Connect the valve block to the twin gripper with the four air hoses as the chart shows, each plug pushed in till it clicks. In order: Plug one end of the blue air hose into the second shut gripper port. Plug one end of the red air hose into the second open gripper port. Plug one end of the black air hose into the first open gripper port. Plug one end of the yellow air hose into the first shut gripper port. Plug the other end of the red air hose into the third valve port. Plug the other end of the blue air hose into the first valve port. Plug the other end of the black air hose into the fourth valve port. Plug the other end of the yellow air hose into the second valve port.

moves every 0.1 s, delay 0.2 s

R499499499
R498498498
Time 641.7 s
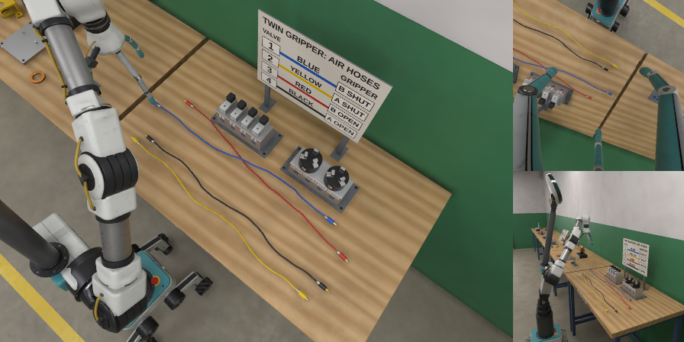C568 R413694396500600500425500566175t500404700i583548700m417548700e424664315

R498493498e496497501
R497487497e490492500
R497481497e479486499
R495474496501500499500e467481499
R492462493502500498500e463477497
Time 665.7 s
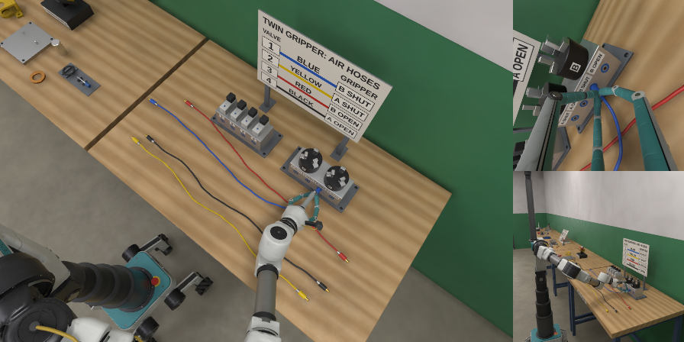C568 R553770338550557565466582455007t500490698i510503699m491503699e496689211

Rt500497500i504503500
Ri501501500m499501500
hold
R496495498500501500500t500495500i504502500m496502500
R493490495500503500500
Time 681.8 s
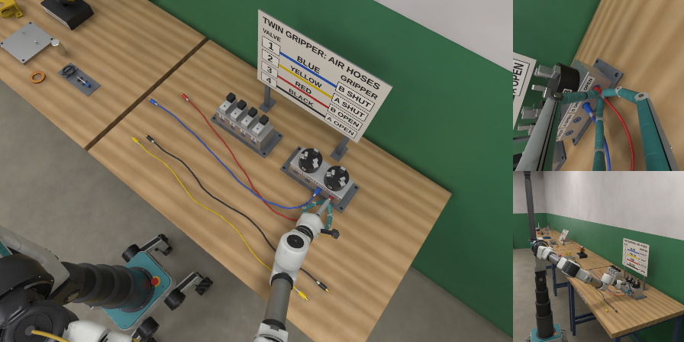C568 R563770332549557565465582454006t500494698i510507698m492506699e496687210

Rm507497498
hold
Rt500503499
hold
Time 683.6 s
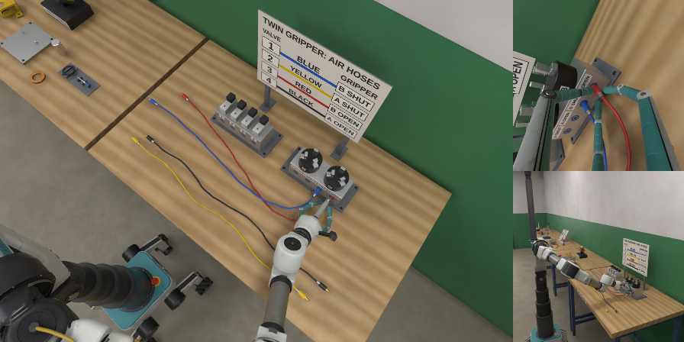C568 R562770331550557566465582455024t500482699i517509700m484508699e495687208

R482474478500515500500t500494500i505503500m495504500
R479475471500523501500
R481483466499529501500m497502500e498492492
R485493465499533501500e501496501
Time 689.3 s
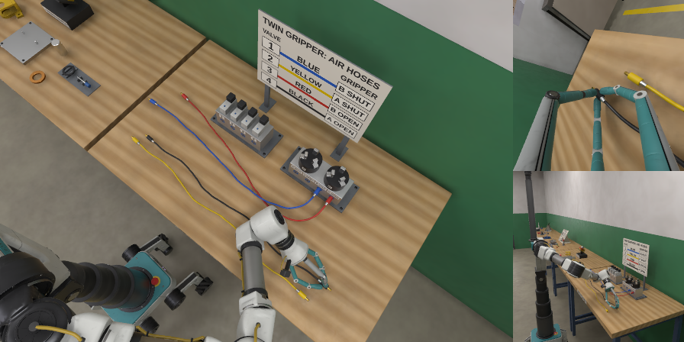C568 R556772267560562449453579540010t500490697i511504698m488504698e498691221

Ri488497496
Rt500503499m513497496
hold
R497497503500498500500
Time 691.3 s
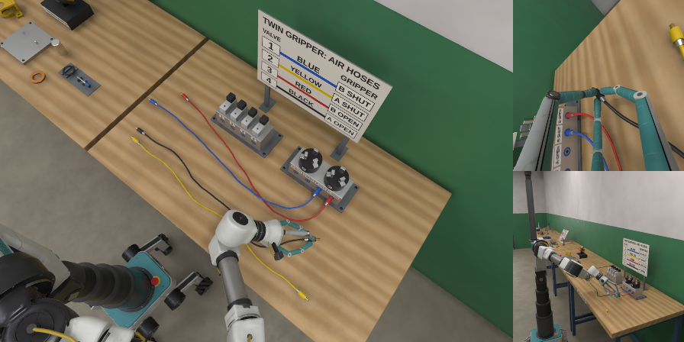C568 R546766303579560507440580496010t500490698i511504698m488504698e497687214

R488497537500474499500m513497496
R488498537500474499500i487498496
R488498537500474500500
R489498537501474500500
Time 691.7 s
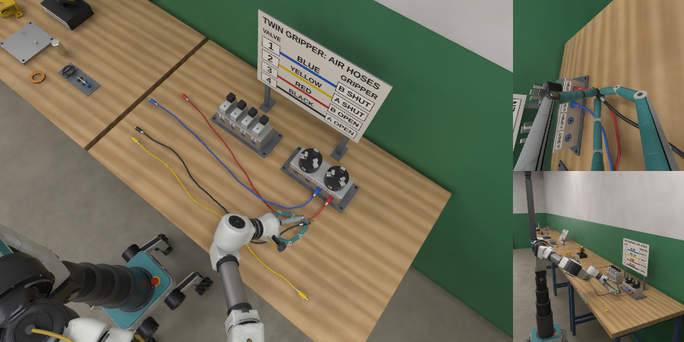C568 R542765316575560528444580479010t500490698i511504698m488504698e497686213

R489497537501474500500t500501500i486498495
R491498535501476500500m514496495
R494500532500478499500
R499505528500481499500m513497495
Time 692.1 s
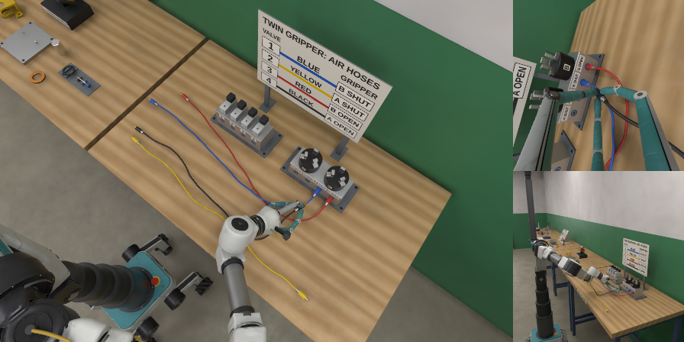C568 R538765329565560548452580465010t500490698i511504698m488505698e497685212

R505510524500484499500
R509513519501488500500
R510512516501491500500
R508508512
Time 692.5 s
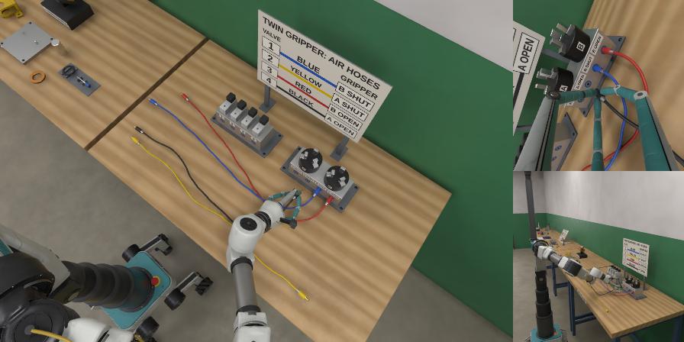C568 R538767338554559560460581456010t500490698i511504698m488505698e497686214

R506503509500497500500
R503500506
R501499504500499500500
hold
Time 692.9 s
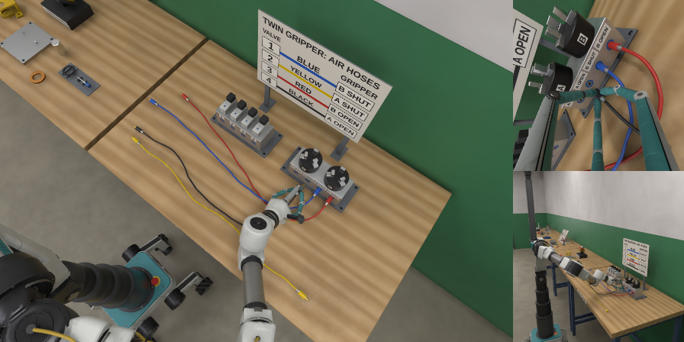C568 R540770342550559563463581454010t500490698i511504698m488505698e497687216

hold
hold
Ri486499496
hold
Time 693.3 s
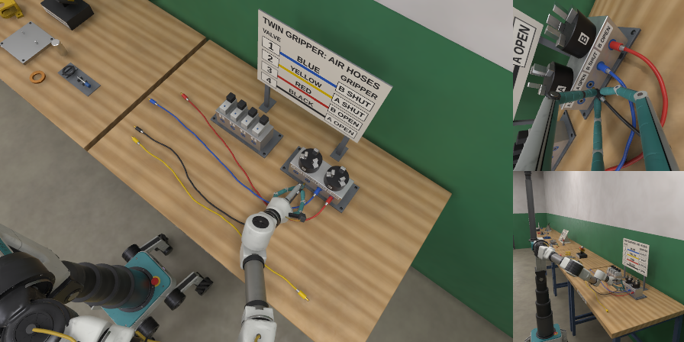C568 R541770343550559563463581454010t500490698i511504698m488505698e498687216

Ri487498496
hold
Ri486497495m514497495
hold
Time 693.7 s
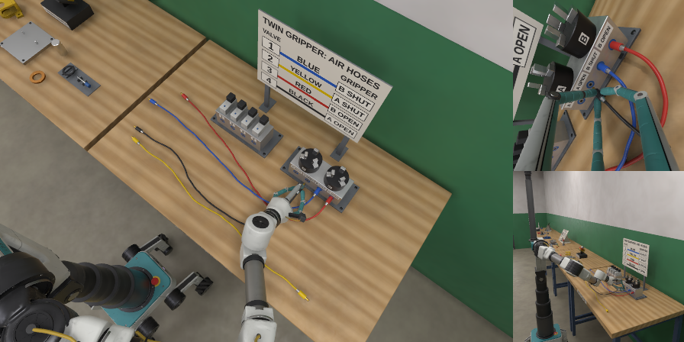C568 R541770343550559563463581454010t500490698i511505698m488505698e498687216

Ri486498495
Rm514498496
hold
Ri487498496m513498496
R499498501m514497495
R501498503501500499500i486498495
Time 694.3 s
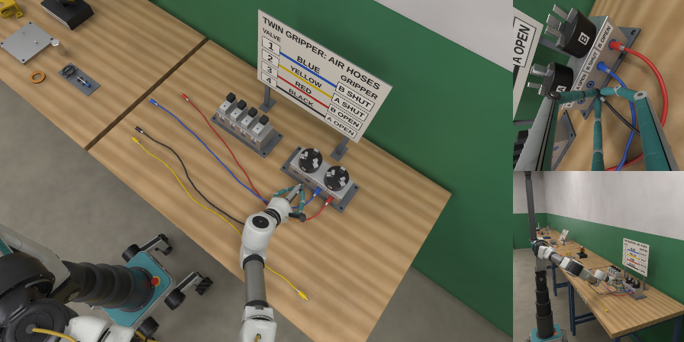C568 R541770343550559563463581454010t500490698i511505698m488505699e498687216

R503498505501500498500
R505499506502500498500
R505499507i487498496
R506498508501500499500
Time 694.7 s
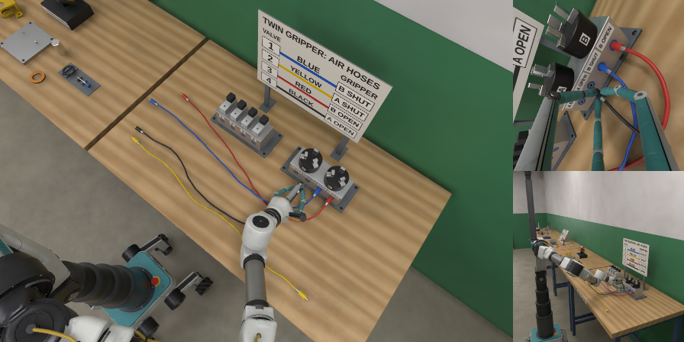C568 R542770344551558564464581455010t500490698i511505698m488505698e498688217

R505497509i487498495
R504497508i486498495e502498508
R504496507
Ri487497496
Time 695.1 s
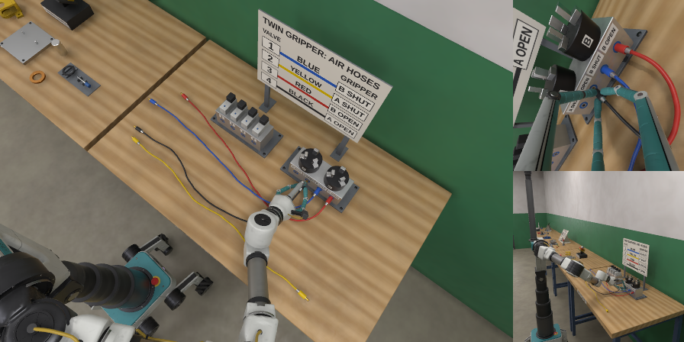C568 R544770346551557565465582456010t500490698i511505698m488506698e498688219

Rt500499500
Rt500503498i490494496m510495496
hold
hold
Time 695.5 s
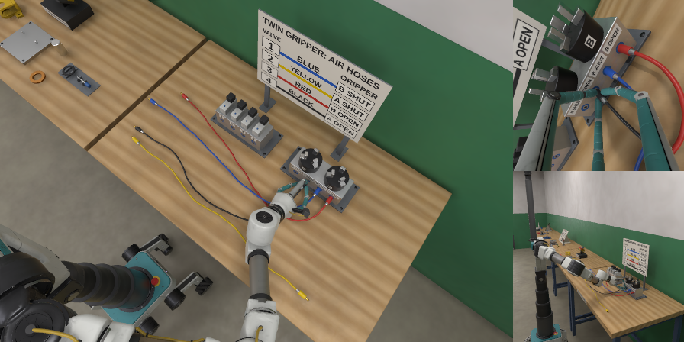C568 R544770347551557564465582455010t500490698i511506698m488506698e498688221

Rm511495497
Rt500501500i492497498m508496498
Ri497499499m503499499
Rt500499500i501500500m500500499
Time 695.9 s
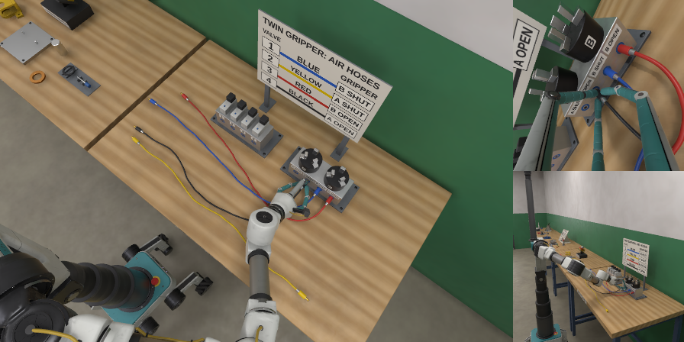C568 R544770348551557564464582455009t500492697i511505698m488506698e498688221

R500498502t500498500i501500500m499500500
Rt500497500i501501500m499501500
Ri501501500m499501500
Rm499501500
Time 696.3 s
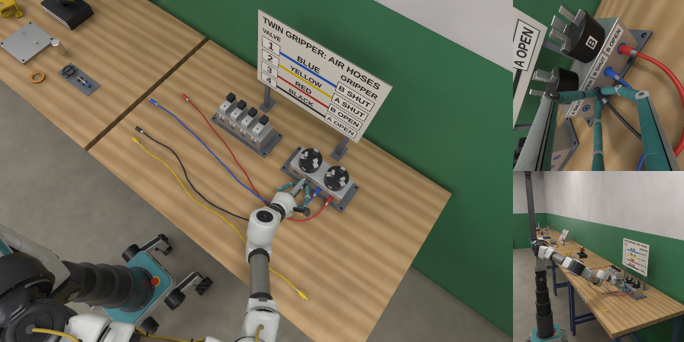C568 R545770348551557565465582456013t500490697i513506698m486507698e498688221

Rt500499500
Rt500496501i502501500
R496499497t500494502i502502501m499501501
R494500495500499500500t500495502i502502501m498502501
R491501491t500497502
R489502489499498500500t500498501
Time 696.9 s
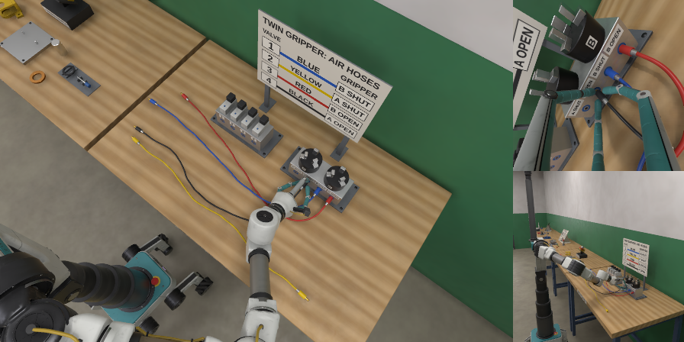C568 R544770348551557565465582456021t500484698i515508699m485508699e498688220

R490502491
R492502493
Ri501501500
hold
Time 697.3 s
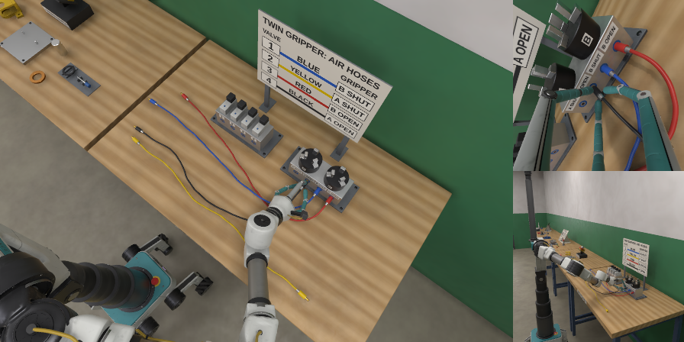C568 R542771345550557565465582454024t500481700i516509699m484509699e498688218

hold
Rt500503500i498500500m502499500
Rt500505500i496498500m503498500
Rt500505500i496498500m503498500
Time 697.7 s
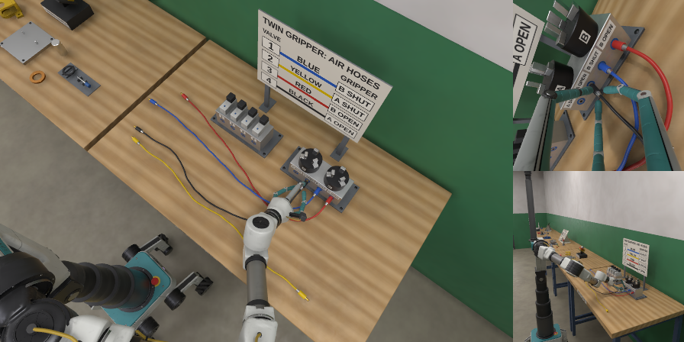C568 R541771344550557565466582454023t500482700i516508699m484509699e498688217

Rt500505500i496498500m503498500
Rt500500499i496498500m503498500
Rt500500499i496498500m503498500
R499498500i500501500m504498501
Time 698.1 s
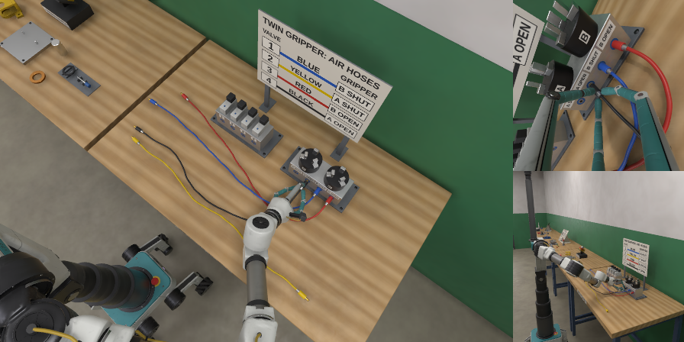C568 R541771344550557565465582454013t500486700i511506699m488506699e498688217

R500496502t500499500i501501500
R502494505m504498500
R505493508t500501500i498499499m503499499
R506493510t500506498i491495497m508495496
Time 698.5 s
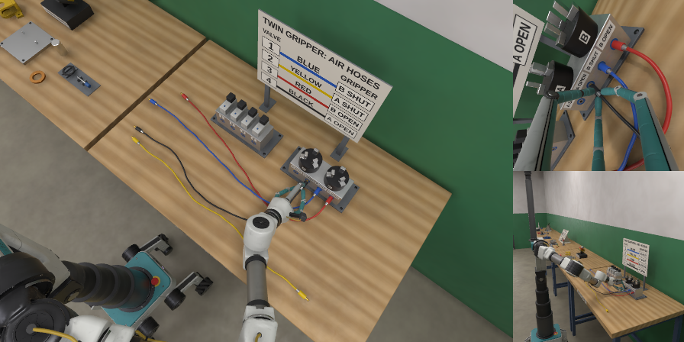C568 R542771345550557565465582454012t500485699i511507700m492505700e498688217

R507493511t500511496i485491494m514491493
R508492512t500512496i482489492m518488492
R509492513t500508497i482488492
R509492513t500502500i487491495m513490495
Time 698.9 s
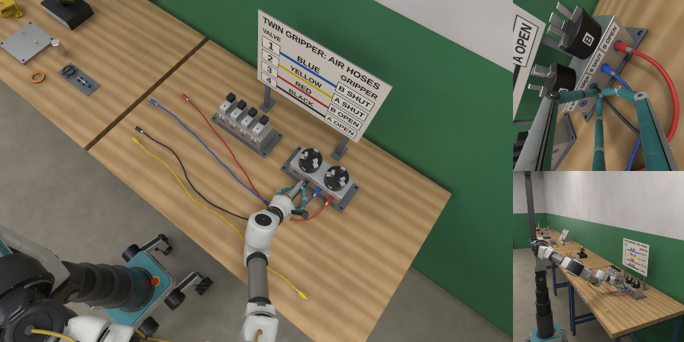C568 R543770346549558565465581454007t500492697i510507699m493506699e498687219

R508492511t500497501i491493497m508493497
R507492510t500498501
R505494507t500499500
R502497504
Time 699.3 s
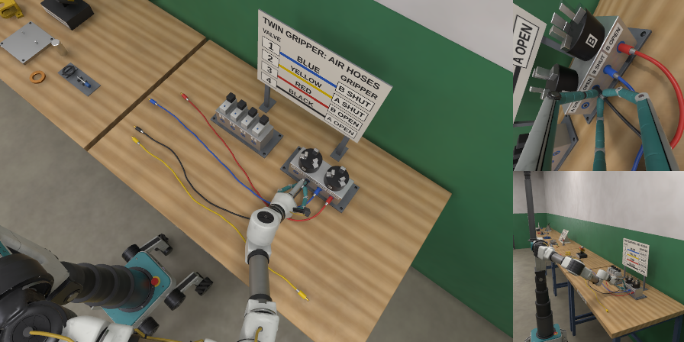C568 R544769347549559564465581453012t500491697i510511699m492510699e499686221

R499499500
R497501498
R496501497
R496500496
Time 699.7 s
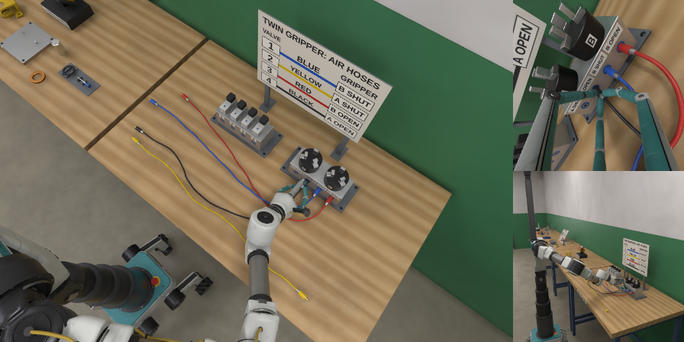C568 R543770347549558565465581453009t500491697i510508699m492507699e498687220

Ri491495497m509495497
R497498498t500504499m510496497
Rt500505498i489496496m511495496
Rt500506498i488495496m512495496
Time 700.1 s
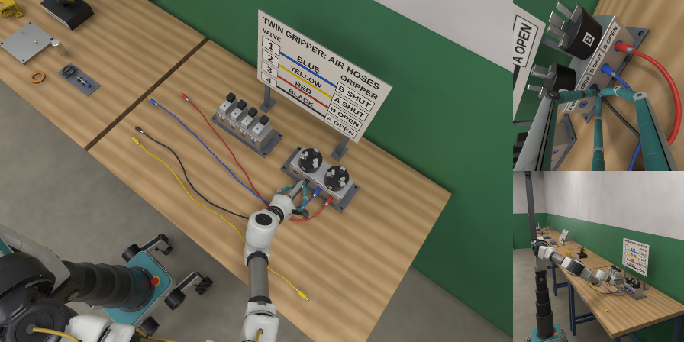C568 R543771346550557565465582454008t500490698i510506699m492504699e498688219

Rt500507498i487495495m513495495
Rt500508497i485494494m515494494
Rt500509497i484493493m517493493
Ri483493493m518492493
hold
Rm518493493
Rt500506498i487495495m514495495
Rt500502499i495498498m505498498
Rt500499500i501500500m499500500
Rt500499500i501501500
Rt500498500i501501500m499501500
Rt500498500i502501500m499501500
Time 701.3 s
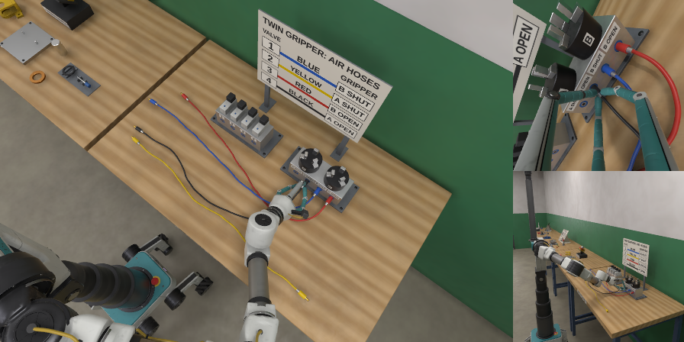C568 R543770346550557565466582454009t500490697i511506700m491505700e498688218

Rt500496500i503502500m497502500
Rt500498500
Rt500498501i503502500m495503500
Rt500497502
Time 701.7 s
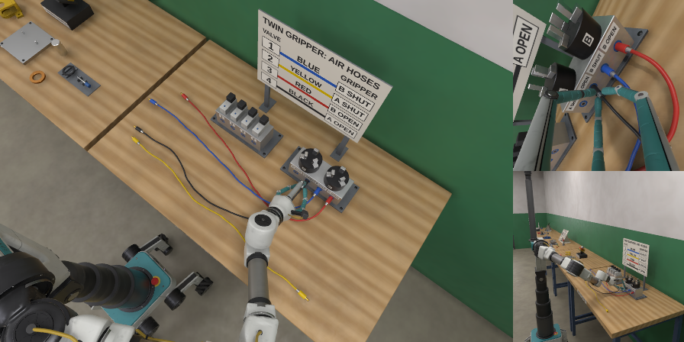C568 R543770346550557565465582454015t500486697i514508700m488506700e498688218

R498497500t500495502i503502500m496503500
R495493497500502500500t500493501i505503500m495504500
R492488492500504500500t500497501i502501500m498501500
R486479481500510501500t500494500i505503500m495503500
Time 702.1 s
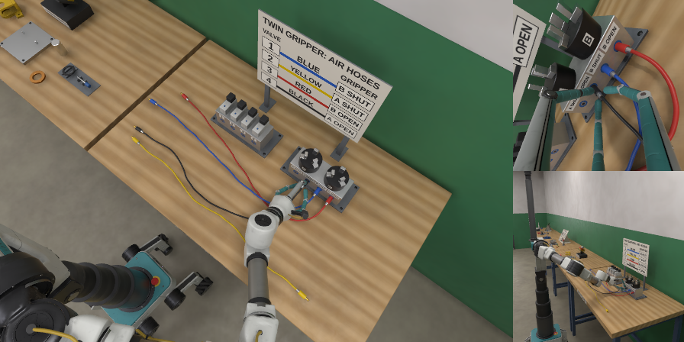C568 R543770346550557565465582454025t500482699i517510700m483509700e498687218

R482474469500517501500t500493500i506503500m494503500
R481479458500525501500i505503500
R484488451500530501500
R487495447500534501500e499502497
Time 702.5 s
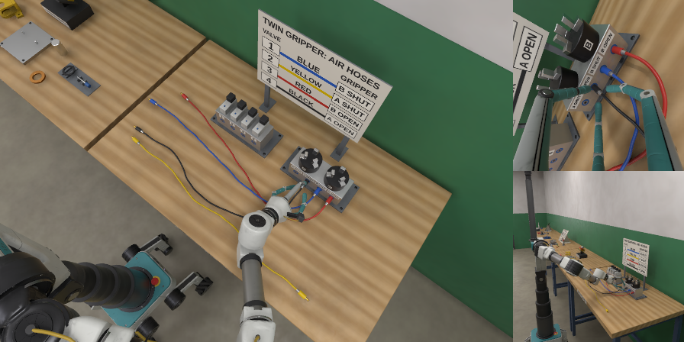C568 R539765339556558559460582459041t500473700i523513700m477513700e497685213

R490500445499535501500e500504502
R491501445499536501500e501505507
R492501445499537500500e502506510
R493501445499537500500
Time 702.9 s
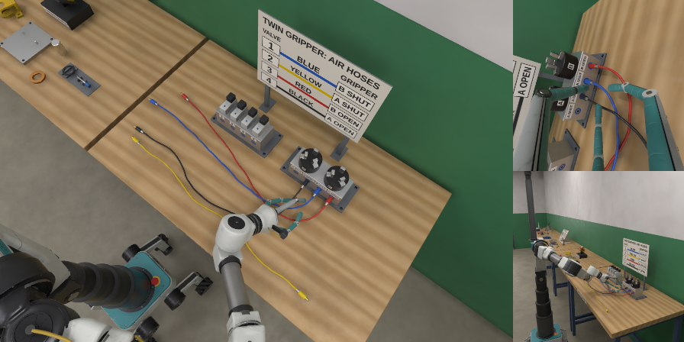C568 R537763322572559537447581475044t500472700i525514700m475514700e497686213

R494502446499537500500
R494502446499537501500
R494502445499537501500
R495501446500537501500
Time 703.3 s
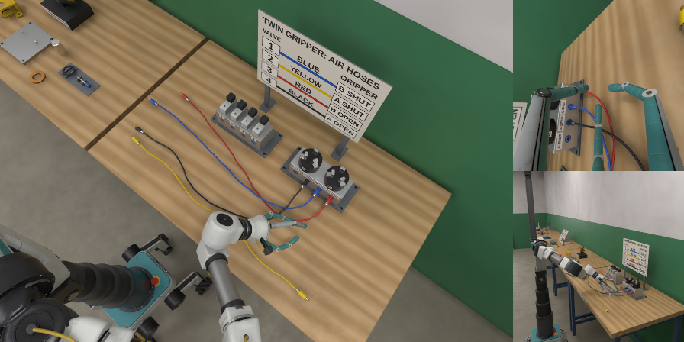C568 R536764303580560507440580497044t500472700i525514700m475514700e497688216

R495502446499536501500
R496502447499535501500
R497504448499534501500e500500499
R497507451499530501500
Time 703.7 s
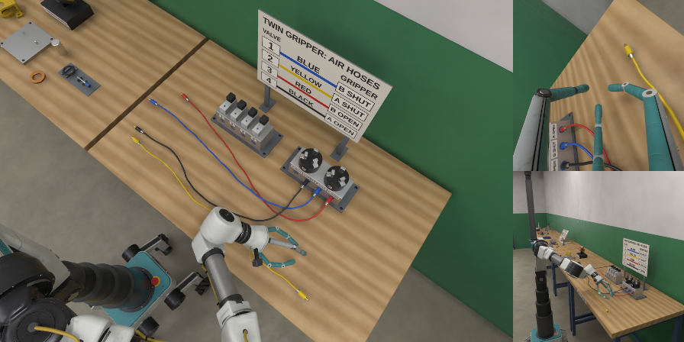C568 R535765284576561477442579520044t500472700i525514700m475514700e497690217

R497511455500525500500
R497512463500518500500
R498511471500513500500
R498507482
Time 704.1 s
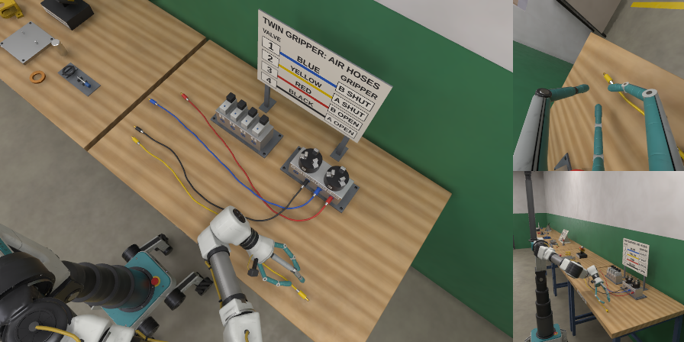C568 R534768268565562455450579536044t500472700i525514700m475514700e497690216

R499503490
R498501496500502500500
hold
hold
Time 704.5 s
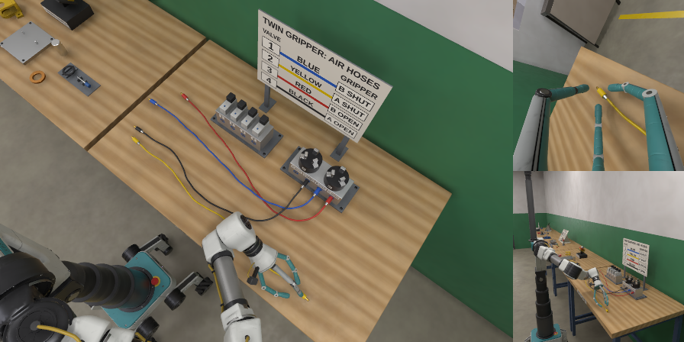C568 R534771261560562449453579540044t500472700i525514700m475514700e496691214

R499499500
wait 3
R502501499t500503500i497498500m504498500
R507505499499501500500i497498499m504498499
R513511498t500507498i491495497m509495497
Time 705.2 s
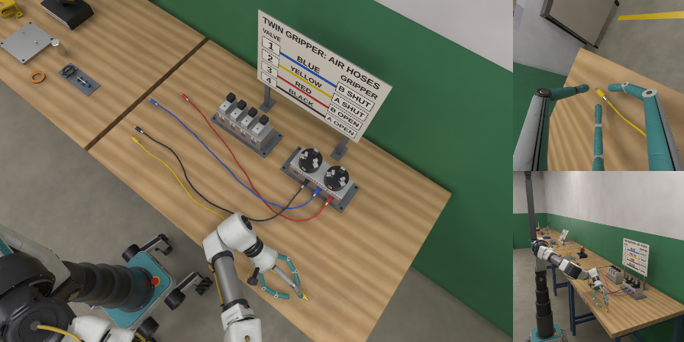C568 R534771261560562449454579541043t500472700i525514700m475514700e496691214

R516516498t500501500i499500500m501499500
R514519497500501500500t500503499i496498499m504498499
R510519497t500500501i501501501m499501501
R505516498t500503501i498499501m502499501
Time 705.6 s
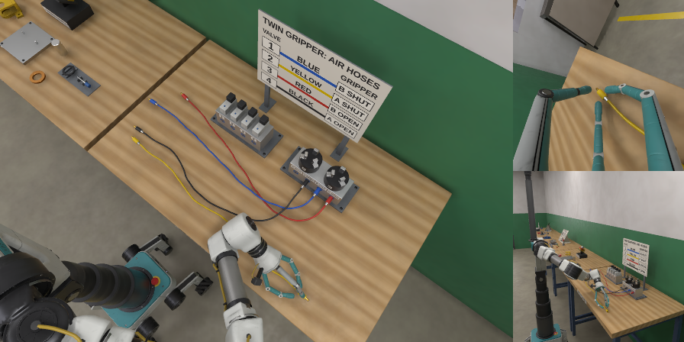C568 R538775260559561448454579540032t500477699i519511698m481510699e496692216

R501512499t500503501i498499501
Rt500501500i500500501m501500500
Rt500506498i494499499m506499498
Rt500501500i499503501m501504501
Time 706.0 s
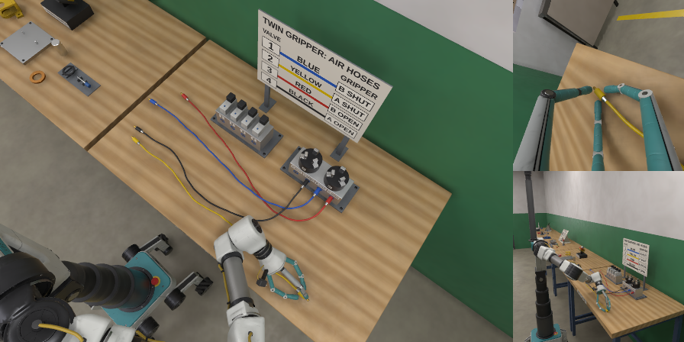C568 R540780260559561447454579541024t500480700i517507699m484506699e496694217

Ri499505502
Ri501507502m497507503
Rt500505500i496503501m503502501
Ri496502501
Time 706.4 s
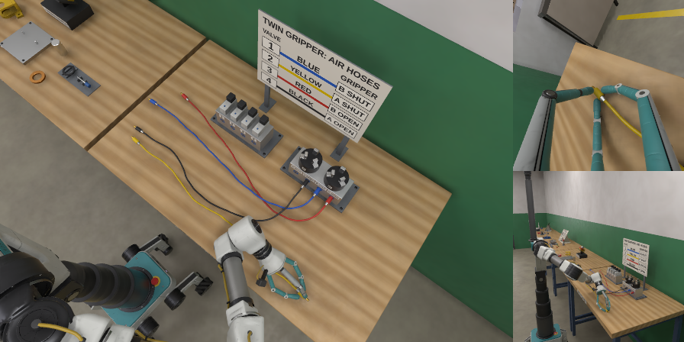C568 R539780260559561448454579541019t500482700i515504699m486505698e496694217

Rt500505500i495501501m504501501
Rt500501499i498503500m502502500
Rt500505498i493500498m507500498
Rt500509497i487497496m512497496
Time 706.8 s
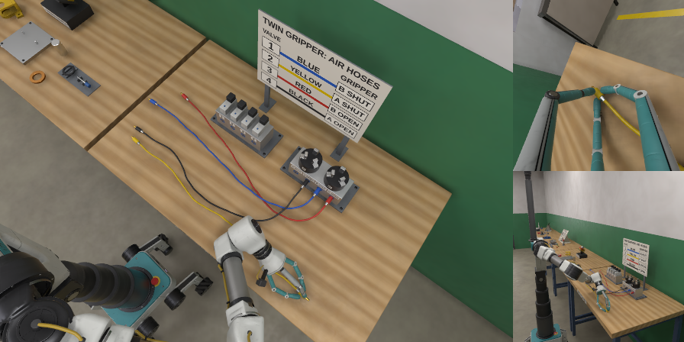C568 R539780260559561448454579541014t500486700i513503699m488504699e496694217

R499497499t500509497i487497496
R498491500
R498483501t500507498
R497475501t500505499i488496496m513495496
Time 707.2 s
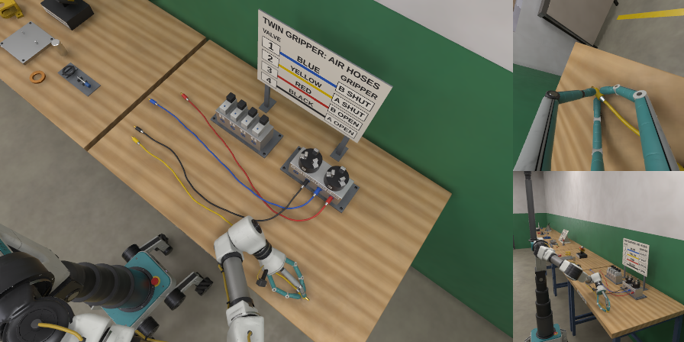C568 R540780260559561448454579541011t500489698i511503699m488504699e496694216

R496474502t500503500m513494495
R496480501t500503499
R497488501
hold
